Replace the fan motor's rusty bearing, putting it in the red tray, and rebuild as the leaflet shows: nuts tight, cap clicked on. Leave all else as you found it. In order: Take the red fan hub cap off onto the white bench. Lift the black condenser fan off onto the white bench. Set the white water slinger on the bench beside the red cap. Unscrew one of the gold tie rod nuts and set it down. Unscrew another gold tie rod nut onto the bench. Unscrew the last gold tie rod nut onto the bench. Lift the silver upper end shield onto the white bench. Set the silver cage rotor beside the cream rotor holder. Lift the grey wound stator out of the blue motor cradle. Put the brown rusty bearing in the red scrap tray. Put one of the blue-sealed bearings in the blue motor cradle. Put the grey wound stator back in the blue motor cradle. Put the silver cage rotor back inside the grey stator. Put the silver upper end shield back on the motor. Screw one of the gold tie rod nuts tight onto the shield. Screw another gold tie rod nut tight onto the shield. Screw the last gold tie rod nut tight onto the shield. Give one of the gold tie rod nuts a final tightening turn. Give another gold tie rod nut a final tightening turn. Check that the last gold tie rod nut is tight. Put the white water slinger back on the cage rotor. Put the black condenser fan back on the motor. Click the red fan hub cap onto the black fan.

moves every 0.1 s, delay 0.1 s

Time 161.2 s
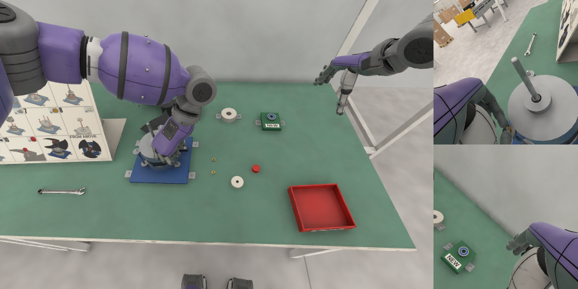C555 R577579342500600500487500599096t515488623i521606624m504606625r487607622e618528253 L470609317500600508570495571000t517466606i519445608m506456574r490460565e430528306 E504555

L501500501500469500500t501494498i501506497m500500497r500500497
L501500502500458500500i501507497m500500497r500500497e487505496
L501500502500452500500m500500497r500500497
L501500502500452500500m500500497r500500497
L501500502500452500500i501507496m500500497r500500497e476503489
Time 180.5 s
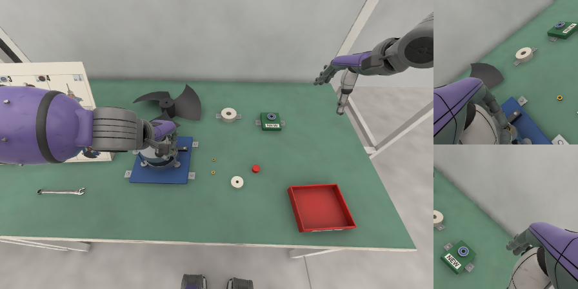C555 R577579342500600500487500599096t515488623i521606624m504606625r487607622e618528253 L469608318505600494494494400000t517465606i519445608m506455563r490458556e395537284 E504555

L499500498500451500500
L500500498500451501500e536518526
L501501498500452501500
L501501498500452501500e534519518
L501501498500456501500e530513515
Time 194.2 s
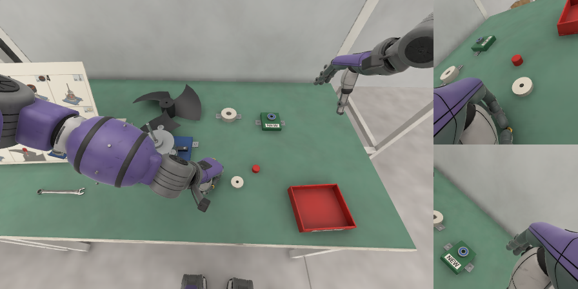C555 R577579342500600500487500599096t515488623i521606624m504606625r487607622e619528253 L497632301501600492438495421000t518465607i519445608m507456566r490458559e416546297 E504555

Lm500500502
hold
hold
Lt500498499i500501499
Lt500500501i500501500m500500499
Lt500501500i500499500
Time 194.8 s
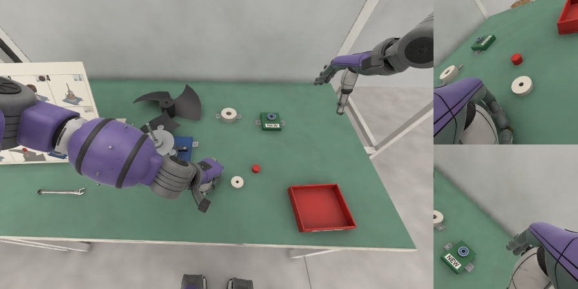C555 R577579342500600500487500599096t515488623i521606624m504606625r487607622e618528253 L497632301501600492439495421000t518466606i519445608m507456568r490459560e416546297 E504555

Lt500502500i500498500
Lt500503500i500497500
Lt500502500i499495500m500500502r500500502
Lt500499500m500501505r500501504
Lm499500505r500501505
L500496500m499500502
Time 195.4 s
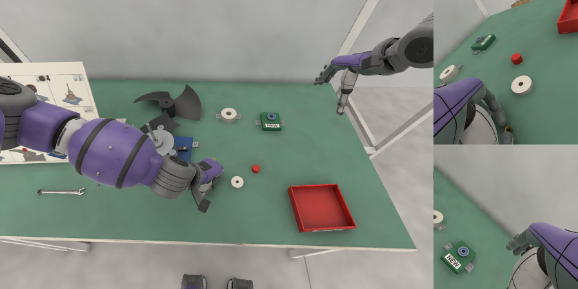C555 R577579342500600500487500599096t515488623i521606624m504606625r487607622e618528253 L497632301501600492439495421004t518467607i518440608m507457570r490460563e416546297 E504555

L500491500m500500502r500500502
L500486501m500500502
L500485500m500500502r500500501
L500488500m500500502
Lm500500501
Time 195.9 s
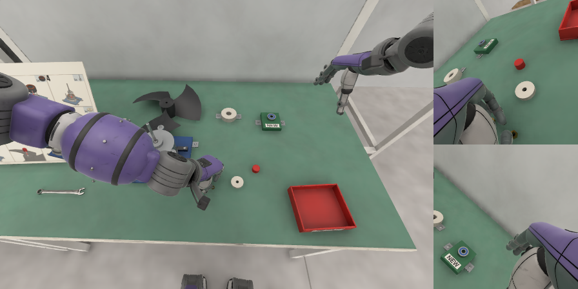C555 R577579342500600500487500599096t515488623i521606624m504606625r487607622e618528253 L497627301501600492439495421003t518466607i518439608m506457573r490460566e415543297 E504555

hold
L500500500
hold
Lt500501501i500499502m500500501
Lt500507508i498490511m499499512
Lt500521517i500474517m498488533
Lt499535516i504463513m498459546
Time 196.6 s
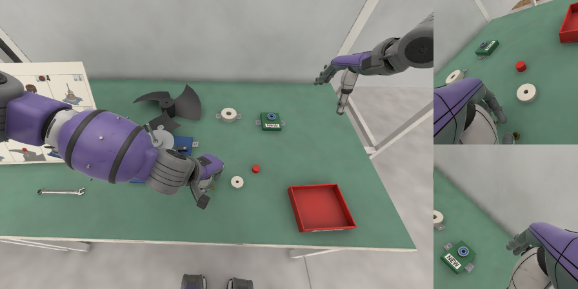C555 R577579342500600500487500599096t515488623i521606624m504606625r487607622e619528253 L497626301501600492439495421020t518476617i516426621m505455590r490460566e415543298 E504555

Lt498535507i507468503m500446536
Li506487499m502453515
Lt498511497i503495498m502474501
hold
Lt499502499
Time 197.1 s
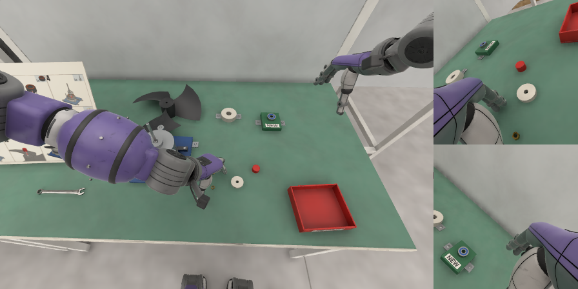C555 R577579342500600500487500599096t515488623i521606624m504606625r487607622e618528253 L497626301501600492439495421096t515512623i523398625m506395625r490460566e415543298 E504555

Lt500497501i500499500m500502500
L500495500t500487502i500504500m500508501
L500487500t500483502i500509500m500513501e500489503
L500476500t500486500i500510499m500512500e498481503
L500466500t500490500i500509500m500511500e496475502
L500456501i500511500m500512500e494468501
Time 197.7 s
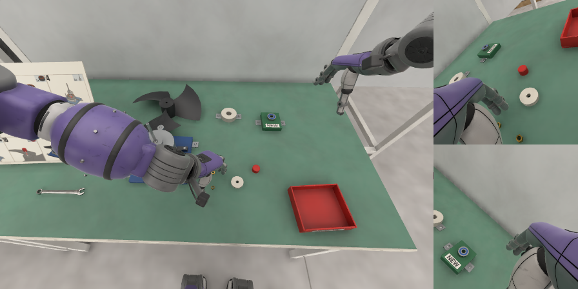C555 R577579342500600500487500599096t515488623i521606624m504606625r487607622e618528253 L497619301501600492439495421071t515494624i523409625m506408626r490460566e414536298 E504555

L499448503t500496500i500501500m500502500e493462499
L495445506t500493500i500501500m500500499r500500499e488457494
L489448510500501501500t500498500i500502500m500504500r500500501e483457487
L479452514501501501500t500498500m500505500r500500501e475461478
L470458517501502500500i500504500m500505500e468469468
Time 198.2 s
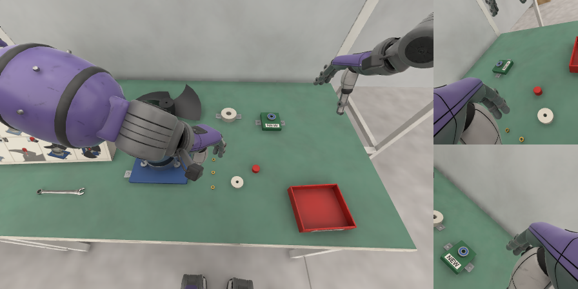C555 R577579342500600500487500599096t515488623i521606624m504606625r487607622e618528253 L493590305501600494438495422055t515487625i523416626m506418625r490460566e405515293 E504555

L461469520501502500500t500499500i501500500m500501500r500500499e462481461
L456477521502502500500t500494499i500502499m500503499r500500497e462492457
L453488522502502500500t499500500i500502500m500501500r500500499e466506458
L452494524502502501500t500501500i500502500r500500501e469514460
L451499525502502501500t500503500m500499500
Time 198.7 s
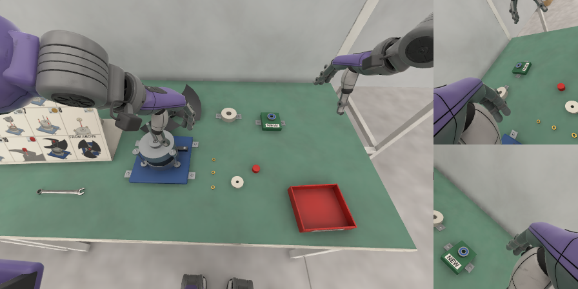C555 R577579342500600500487500599096t515488623i521606624m504606625r487607622e618528253 L473580315501600496436498424050t515485624i523419625m506420625r490460565e386513272 E504555

L451500525502503501500
L455501524
L462500521502502501500
L471500516
L481500510501501500500
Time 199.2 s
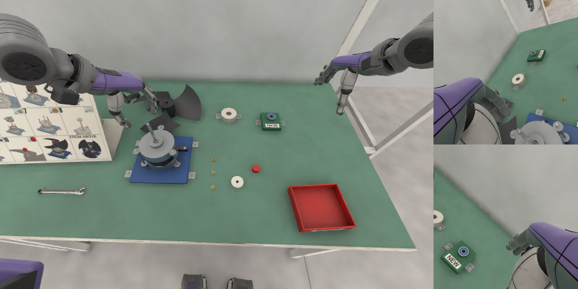C555 R577579342500600500487500599096t515488623i521606624m504606625r487607622e619528253 L450580328500600499433500426052t515487624i524420625m506420625r490460566e379519261 E504555

L490500506
hold
L500500500
hold
hold
L504501498
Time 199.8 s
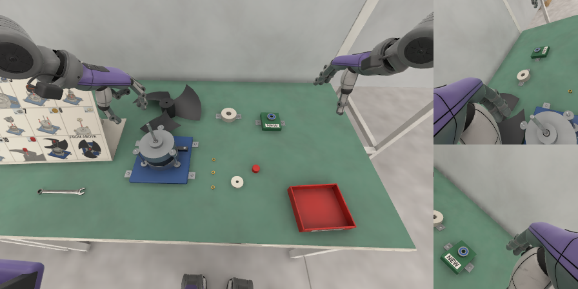C555 R577579342500600500487500599096t515488623i521606624m504606625r487607622e618528253 L447580330500600500432500426052t515487624i524420625m506420625r490460566e379519260 E504555

L511502496
L519506494
L524510492
L520518492
L512525495
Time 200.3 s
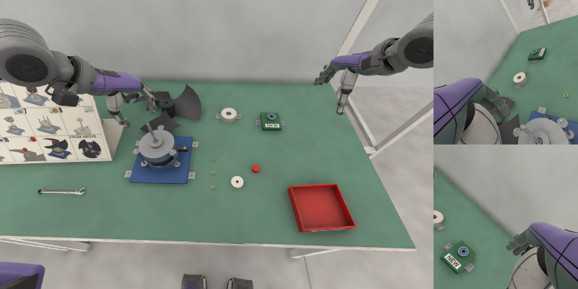C555 R577579342500600500487500599096t515488623i521606624m504606625r487607622e618528253 L455583327500600500432500426052t515487624i524420625m506420625r490460566e381519265 E504555

L505530498
L501531499
L500530499
L500528500
L500522500
